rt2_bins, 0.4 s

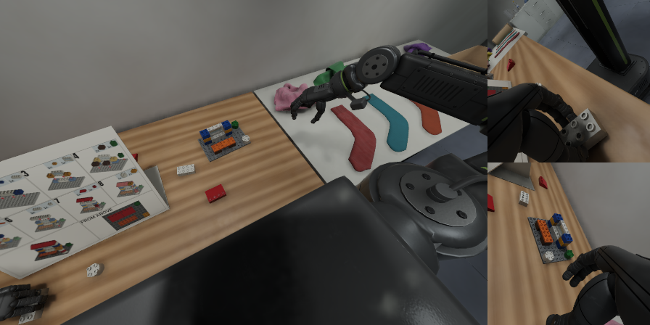R 365 -368 192, 0 0 -100, 76 65 0, 44, tips 13 11 104, 20 68 105, 5 68 105, -9 34 55, -18 32 50. L 258 501 20, 0 0 -100, 19 98 0, 28, tips 13 -18 105, 20 -59 106, 6 -59 106, -9 -34 55, -18 -33 50. Base. Camera 111 -30 560, 45 -23 -86, -45 -90 0

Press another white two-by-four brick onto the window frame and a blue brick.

0 128 128 128 128 128 128 115 128 128 128 128 128 128 128 128 128 128 128 128 128 128 128 128 128 128 128 128 128 219 131 109 120 127 135 125 127 135 123 128 128 126 129 128 127 128 128 128
